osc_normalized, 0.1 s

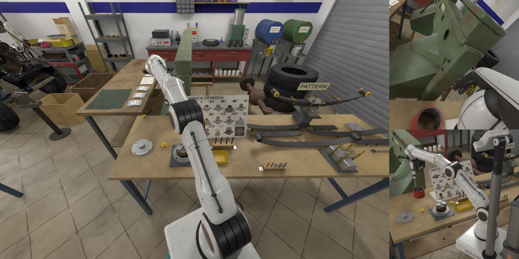R 846 -103 230, -1 0 -100, 56 -83 -1, 125, tips 21 -7 177, 33 140 178, 9 140 178, -14 57 94, -30 55 85. Base. Camera 18 121 720, 66 -31 -69, -42 -91 0

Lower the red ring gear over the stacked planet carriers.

[0.004, -0.005, -0.137, 0.000, 0.000, 0.000, -0.84, 0.000, 0.000, 0.000, 0.000, 0.000, 0.000, 0.000, 0.000, 0.000, 0.000, 0.000, 0.000, 0.000, 0.000, 0.000, 0.000, 0.000, 0.000]
